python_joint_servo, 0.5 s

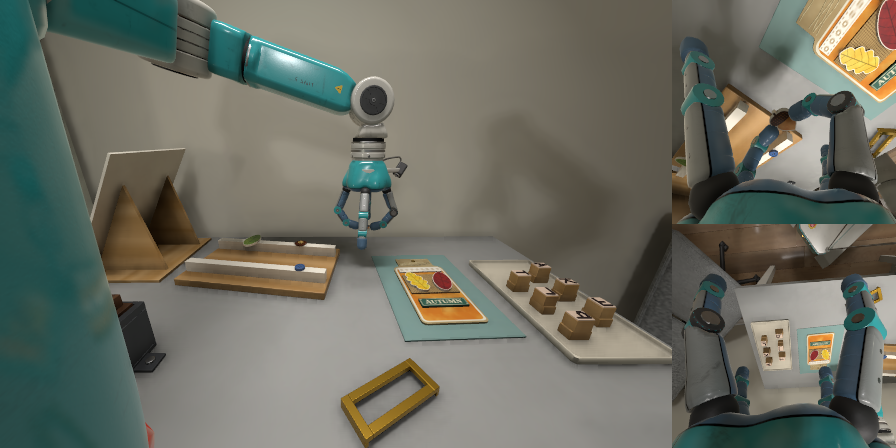R joints 103 33 -69 92 105 -97 -8, 418 -32 1058, 0 0 -100, 0 100 0, 126, tips 0 -73 123, 72 0 123, 0 72 123, -72 0 123. L joints 81 75 -88 99 -81 73 -12, 463 366 884, -3 -3 -100, 64 -77 0, 19, tips 0 15 111, 85 0 117, 0 -17 111, -76 0 122. Torso joints 411. Head 49 19. Camera 138 71 1045, 62 72 -33, 76 -65 0
right.servo_j([1.789, 0.582, -1.197, 1.612, 1.827, -1.684, -0.140])
right.gripper.move(0.126)
right.move_thumb(0.000, -0.073, 0.123)
right.move_index(0.072, 0.000, 0.123)
right.move_middle(0.000, 0.072, 0.123)
right.move_ring(-0.072, 0.000, 0.123)
left.servo_j([1.410, 1.313, -1.535, 1.731, -1.416, 1.268, -0.211])
left.gripper.move(0.019)
left.move_thumb(0.000, 0.015, 0.111)
left.move_index(0.085, 0.000, 0.117)
left.move_middle(0.000, -0.017, 0.111)
left.move_ring(-0.076, 0.000, 0.122)
torso.move(0.411)
head.move(0.861, 0.332)

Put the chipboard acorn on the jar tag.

left.servo_j([1.458, 0.996, -1.512, 1.555, -1.445, 1.302, -0.072])
left.gripper.move(0.004)
left.move_thumb(0.000, 0.012, 0.109)
left.move_index(0.086, 0.000, 0.117)
left.move_middle(0.000, -0.011, 0.108)
left.move_ring(-0.078, 0.000, 0.120)
